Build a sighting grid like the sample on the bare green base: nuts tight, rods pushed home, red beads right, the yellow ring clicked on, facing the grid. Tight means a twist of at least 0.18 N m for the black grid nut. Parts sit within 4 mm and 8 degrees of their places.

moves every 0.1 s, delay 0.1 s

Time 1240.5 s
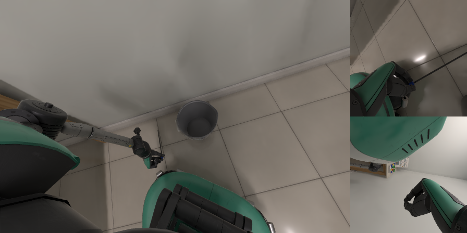C566 R522454285447551568417487446000t514538623i519549625m506544568r490541560l479540555e582511262 L441699269559580502569447549005t519464626i520441627m504447624r491467568l480467562e403567278 E526543

B473438545
B473439544
B474442542
B475446539
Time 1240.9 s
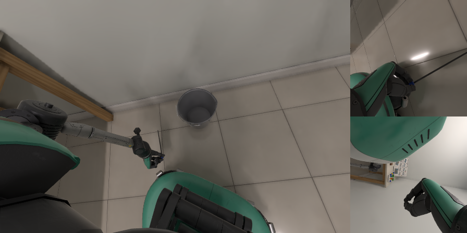C566 R523454285447550568417487446000t514538623i519549625m506544568r490541560l479540555e582511262 L441699269559580503569447549005t519464626i520441627m504447624r491467568l480467562e403568279 E526543

B478451536
B480458531
B484465526
B487474519
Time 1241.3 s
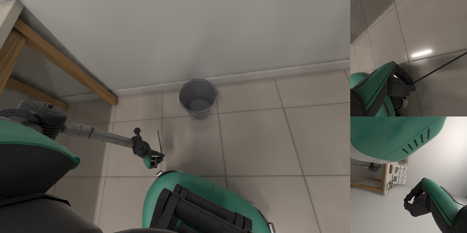C566 R523454285447550568417487446000t514538623i519549625m506544568r490541560l479540555e582511262 L441699269559580503569447549005t519464626i520441627m504447624r491467568l480467562e403568279 E526543

B492483512
B496493505
hold
hold
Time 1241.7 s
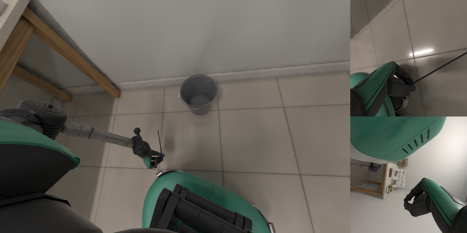C566 R523454285447550568417487446000t514538623i519549625m506544568r490541560l479540555e582511262 L441699269559581503569447549005t519464626i520441627m504447624r491467568l480467562e403568279 E526543

hold
hold
hold
R499497499 L500497501
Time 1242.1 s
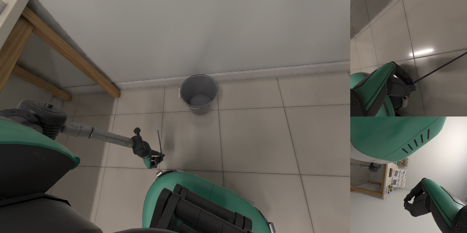C566 R523454285447550568417487446000t514538623i519549625m506544568r490541560l479540555e582511262 L441699269559580503569447549005t519464626i520441627m504447624r491467568l480467562e403568279 E526543

R499492498e498492497 L501493502e498494494
R499486496501500500500e498486495 L501487503501500500500e498489489
R498481495e497481492 L501482502e500483487
R499479497e497479491 L500479500e501480488
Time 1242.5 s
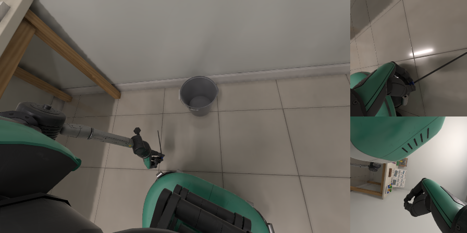C566 R523454285447550569417487446000t514538623i519549625m506544568r490541560l479540555e582511262 L442699271559580503569447549005t519464626i520441627m504447624r491467568l480467562e403568278 E526543

R500475499e496474490 L500476501e500476488
R500472499500500499500e495471490 L500472500500500500500e498474489
R499473499e495472490 L501473500e499474490
R499476499e496476490 L500476500e501477491
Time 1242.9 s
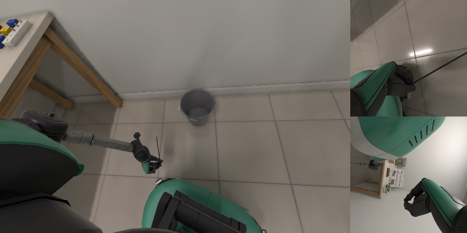C563 R526457290448550570416487447000t514538623i519549625m506544568r490541560l479540555e583514263 L445703279560580502570447547005t519464626i520441627m504447624r491467568l480467562e406572281 E526543

R500479500e497479491 L500479500500500500500e503479491
R501479500e497479491 L500478500e502478491
R500479500e497479491 L500479500e503479491
R500480500e497480491 L500480499e504480491
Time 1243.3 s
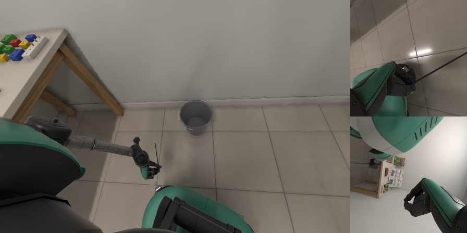C560 R528460295449550570416488447000t514538623i519549625m506544568r490541560l479540555e584517264 L448706285560580502570446546005t519464626i520441627m504447624r491467568l480467562e409576284 E526543

R500479500e497479491 L499479499e503479491
R500479500e497478491 L500479500e503479491
R500479500e497479492 L499479500e504479492
R500479501e496478492 L500479499e503479492
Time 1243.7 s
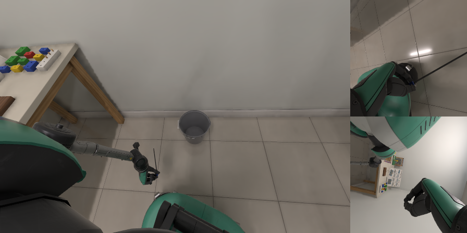C557 R531464300450550570415488448000t514538623i519549625m506544568r490541560l479540555e585520265 L451710291560580502571446546005t519464626i520441627m504447624r491467568l480467562e413580286 E526543

R500479501e496478492 L500478499e503479492
R500478500e496478492 L500478499e502479492
R501479500e497478492 L500479500e503479492
R501480500e497480493 L499480499e504481492
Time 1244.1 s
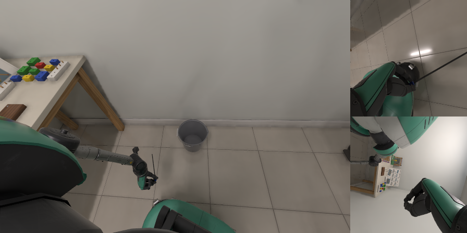C554 R534467305450550571415488449000t514538623i519549625m506544568r490541560l479540555e586522266 L454713296560580501571446545005t519464626i520441627m504447624r491467568l480467562e417583288 E526543

R501480501e497479493 L499479499e504480492
R500479501e496478493 L500479499e504479492
R500478501e496477493 L500478499e503479493
R500479500e496478493 L499478499e503480493
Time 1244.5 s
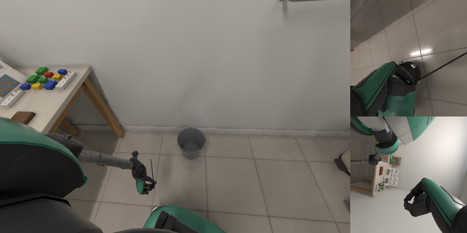C552 R536470310450550571415488449000t514538623i519549625m506544568r490541560l479540555e587524268 L456715300560580501571446545005t519464626i520441627m504447624r491467568l480467562e420586290 E526543

R501478501e496477493 L500477499e502479493
R501479501e497477494 L499478499e503480493
R501479501500500501500e497477494 L499478499e503480494
R501479501e496478494 L499479499499500501500e504480493
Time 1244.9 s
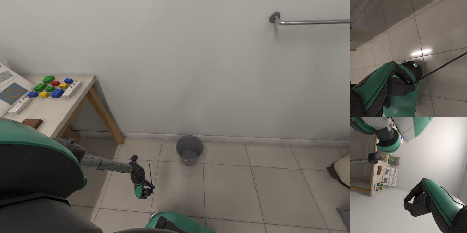C549 R539472315450550571415488449000t514538623i519549625m506544568r490541560l479540555e587525269 L458717304560580501571446545005t519464626i520441627m504447624r491467568l480467562e423588292 E526543

R501480501e496479495 L500481498e505482492
R500485501499500500500e497482496 L499484499e508485491
R500490501e498488497 L499489499e508489493
R500494501e498493498 L499494498e505494496
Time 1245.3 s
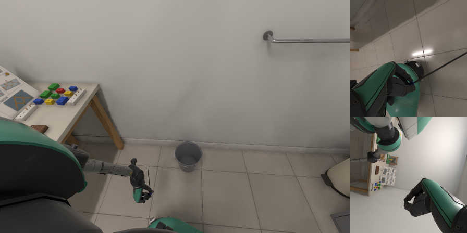C548 R541474319450550571415487449000t514538623i519549625m506544568r490541560l479540555e587527270 L459720308559580500572447545005t519464626i520441627m504447624r491467568l480467562e427590292 E526543

R501499502e499499500
hold
hold
hold
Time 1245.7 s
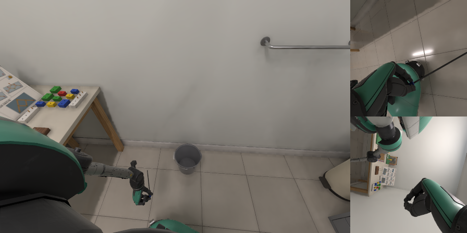C547 R542476320450550570415486449000t514538623i519549625m506544568r490541560l479540555e587529271 L460721307559581500572447546005t519464626i520441627m504447624r491467568l480467562e429592292 E526543

hold
R508505496498504501500i499502500e511507494 L504498500500500499500
R517512494495509503500e523515487 L508498500500499498500
R526520492492513504500e534521478 L514498500501498496500
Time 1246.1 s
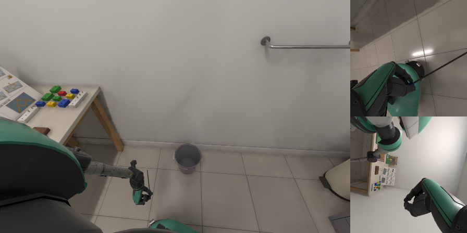C547 R542476320451551571414486451000t514538623i518549625m506544568r490541560l479540555e589529270 L460721308560580500572447545005t519464626i520441627m504447624r491467568l480467562e429591292 E526543

R530523490491515505500i500502500e533525475 L517497500501498495500
R532524489491516506500i500502500e529526475 L522496500501498494500
R531524490491516506500i500502500 L525495500501498494500
R531525491490516505500i500502500 L530494500502497492500
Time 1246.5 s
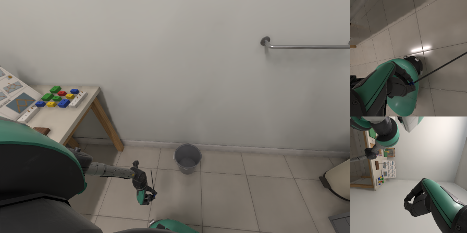C547 R554486316462556574407475472000t514538623i518549625m506544568r490541560l479540555e601539261 L467720308565576502567442547005t519464626i520441627m504447624r491467568l480467562e429592292 E526543

R531524491490516505500i500502500 L534491502502496491500
R532524491491516506500i500502500 L538489502502495490500
R532525490491516506500i500502500 L542487502502495489500
R532525490490516505500i500502500 L543486502502495488500
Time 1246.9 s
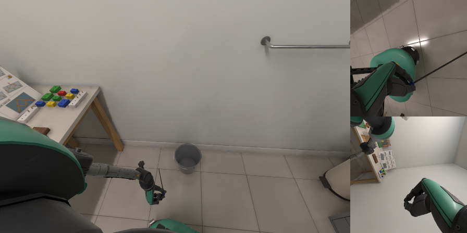C547 R568496312474563573406465498000t514538623i518549625m506544568r490541560l479540555e609549250 L481716309573568508557434549005t519464626i520441627m504447624r491467568l480467562e430592292 E526543

R532524491490516505500i500502500 L543484503503495488500
R532524492490516505500i500502500 L541482504503494488500
R531524491490516505500i500502500 L541481505502494488500
R532525491490516505500i500502500 L540480505502494489500
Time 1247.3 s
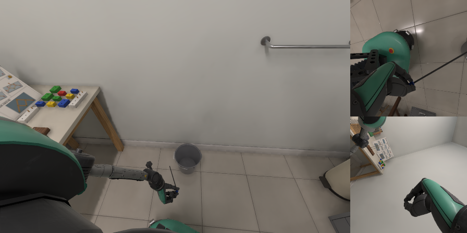C547 R581507309485571569412459524000t514538623i518549625m506544568r490541560l479540555e614557239 L499710310582555516541424550005t519464626i520441627m504447624r491467568l480467562e431593291 E526543

R532525491491516505500i500502500 L540478506502494489500
R532525492491516505500i500502500 L539476507502494488500
R532524492490516505500i500502500 L538475507502494488500
R532525492490516506500 L537474507502494489500
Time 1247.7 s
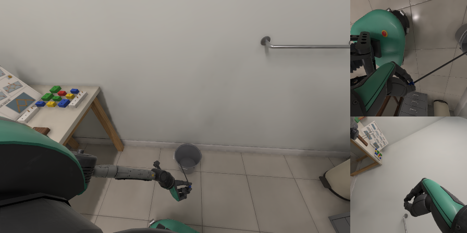C547 R595518305494579561424457548000t514538623i518549625m506544568r490541560l479540555e617562227 L515701313588541525524417551005t519464626i520441627m504447624r491467568l480467562e433594291 E526543

R532525492490516506500 L536472508501493489500
R532525492490517505500 L535471509501493489500
R532524492490517505500 L534470508501493489500
R532525491491516505500 L532469509502493489500
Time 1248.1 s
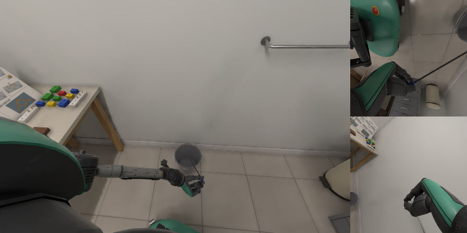C547 R609529301500587550441460570000t514538623i518549625m506544568r490541560l479540555e618565216 L530689317590526534506414551005t519464626i520441627m504447624r491467568l480467562e434594291 E526543

R533525492491516505500 L531468510501493489500
R533525492490516505500 L530467510501493489500
R533525492490516505500 L529465510501493489500
R533525492490516505500 L528465511501493489500
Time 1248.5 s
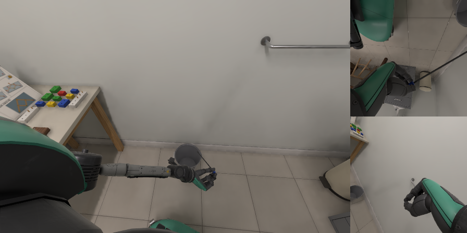C547 R622539297503593538462466586000t514538623i518549625m506544568r490541560l479540555e618567208 L544676321589512543488414549005t519464626i520441627m504447624r491467568l480467562e437594292 E526543

R533525492491517505500 L527463511500493488500e508492511
R532524492491516505500 L525463511500492489500e510486521
R530523493491515505500e500499495 L523462513501492490500e511485522
R526520495492513504500 L521463512500493490500e509490515
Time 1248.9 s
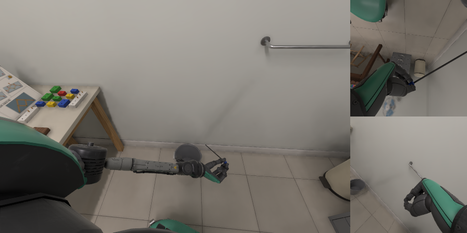C547 R636550293502597525485476596000t514538623i518549625m506544568r490541560l479540555e618567203 L554661326585498553469417546005t519464626i520441627m504447624r491467568l480467562e440592297 E526543

R520516496494510503500 L518467510500493491500
R511508497496506501500 L511477506500495493500
L505489503
R499499499500500499500 L501496501
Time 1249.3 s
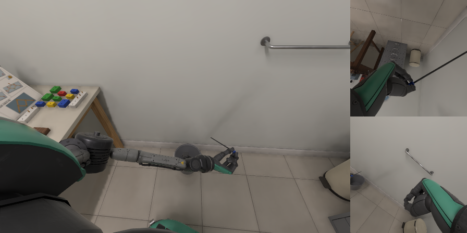C547 R644557291500599515501485599000t514538623i518549625m506544568r490541560l479540555e618566202 L561648331579488561455421542005t519464626i520441627m504447624r491467568l480467562e443589302 E526543

hold
L501499500
hold
hold
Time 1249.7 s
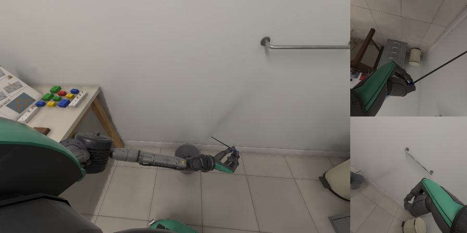C547 R644557291501599515501485599000t514538623i518549625m506544568r490541560l479540555e618566202 L562647331578487561455422542005t519464626i520441627m504447624r491467568l480467562e443589302 E526543

hold
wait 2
R499499501 L499499500
hold
hold
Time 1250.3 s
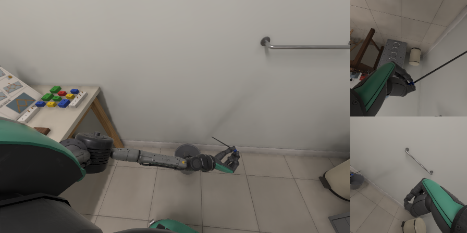C547 R644557291501599515501485599000t514538623i518549625m506544568r490541560l479540555e618566202 L562647331578487561455422542005t519464626i520441627m504447624r491467568l480467562e443589302 E526543

hold
L502494503500498498500
L505488505500497497500
L509481506499496495500
L511475507499495494500
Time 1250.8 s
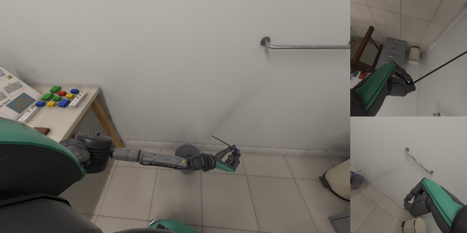C547 R644557291501599515501485599000t514538623i518549625m506544568r490541560l479540555e618566202 L563644333577486563452423541005t519464626i520441627m504447624r491467568l480467562e443588302 E526543

L513467510499493492500
L514461512499492490500
L513458514499492489500
L512457514499491489500
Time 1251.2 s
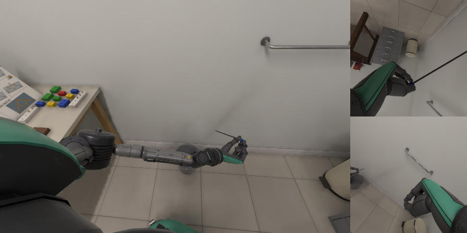C547 R644557291501599515501485599000t514538623i518549625m506544568r490541560l479540555e618566202 L568632337569479569440429538005t519464626i520441627m504447624r491467568l480467562e445587304 E526543

L510457514498491490500e507495507
L509457515498491490500e508494507
L508456515498491490500e508495506
L506456514498491489500e508496504
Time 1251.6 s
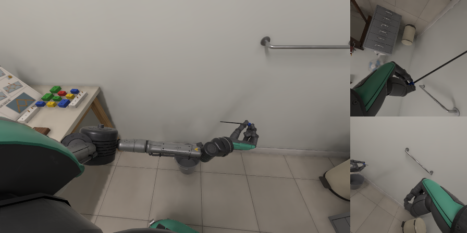C547 R644557291501599515501485599000t514538623i518549625m506544568r490541560l479540555e618566202 L571614343556472578427440531005t519464626i520441627m504447624r491467568l480467562e448585306 E526543

L504456514497490489500
L503455514497490490500
L501455514496490490500
Ri500502500 L500455514496490490500
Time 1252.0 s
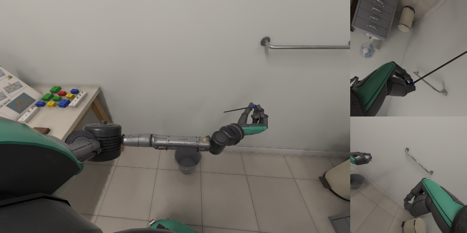C547 R644557291501599515501485599000t514538623i518549625m506544568r490541560l479540555e618566202 L573596350540468586415452522005t519464626i520441627m504447624r491467568l480467562e451584308 E526543

L498456514496490490500
L497455514495490490500
L495454513494490490500
L494454512494489490500e513492506
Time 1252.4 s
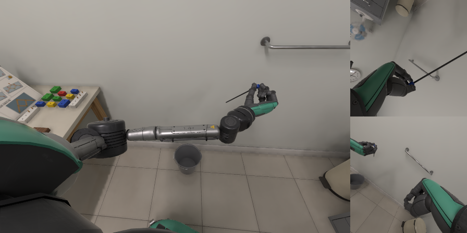C547 R644557291501599515501485599000t514538623i518549625m506544568r490541560l479540555e618566202 L572578356523470592407466512005t519464626i520441627m504447624r491467568l480467562e455582309 E526543

L492455512494489490500e513491507
L492455511493489490500
L490455510493490491500
L489455507492490492500
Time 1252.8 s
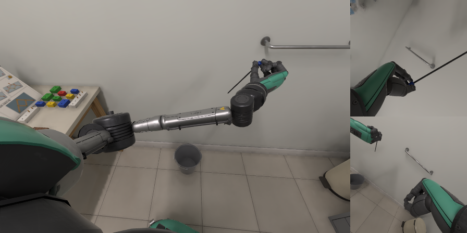C547 R644557291501599515501485599000t514538623i518549625m506544568r490541560l479540555e618566202 L568559361505477597402480500005t519464626i520441627m504447624r491467568l480467562e460578312 E526543

L487455506492489492500
L487455503491490492500
L486455501491490492500
L485456499490490493500e520481506
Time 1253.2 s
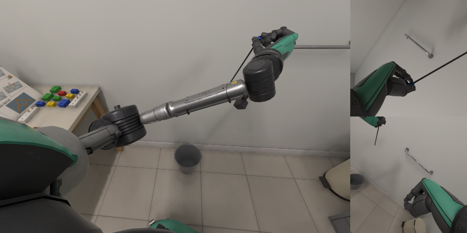C547 R644557291501599515501485599000t514538623i518549625m506544568r490541560l479540555e618566202 L563541364489489599401491487005t519464626i520441627m504447624r491467568l480467562e468574313 E526543

L485458496490491494500e516472511
L485461493491493495500e510465515
L486466491493494496500e507466513
R499499500 L488470490493495497500e509474508
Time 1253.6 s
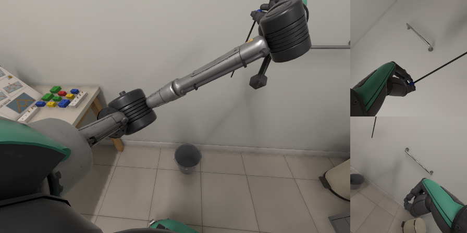C547 R644557291501599515501485599000t514538623i518549625m506544568r490541560l479540555e618566202 L556525363476504597403497476005t519464626i520441627m504447624r491467568l480467562e474564318 E526543

L490474490494496497500
L491478491495496498500
L492482492496497498500
L494485493497498499500
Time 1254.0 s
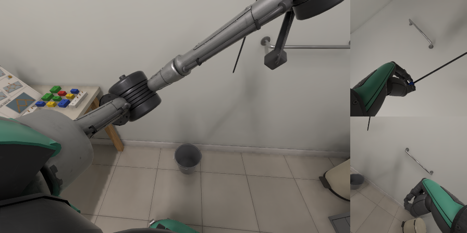C547 R644557291501599515501485599000t514538623i518549625m506544568r490541560l479540555e618566202 L551514359471513595404498471005t519464626i520441627m504447624r491467568l480467562e478555320 E526543

L495489494498498499500
L496492496
L498496497499499500500
hold
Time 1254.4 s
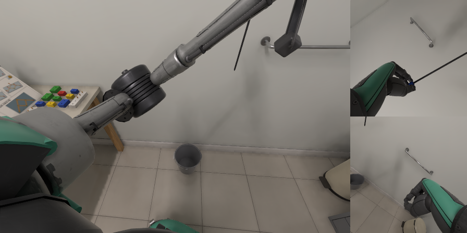C547 R644557291501599515501485599000t514538623i518549625m506544568r490541560l479540555e618566202 L549510356469516593405499468005t519464626i520441627m504447624r491467568l480467562e481552319 E526543

hold
hold
E491497
E468490
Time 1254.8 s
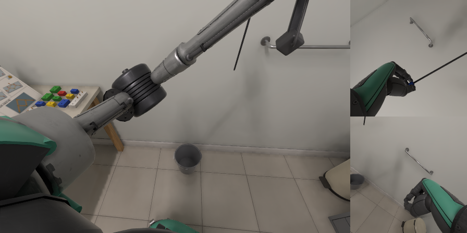C547 R644557291501599515501485599000t514538623i518549625m506544568r490541560l479540555e618566202 L549509356468517593405498468005t519464626i520441627m504447624r491467568l480467562e481552319 E526543

E437481
E413474
E408473
E427478
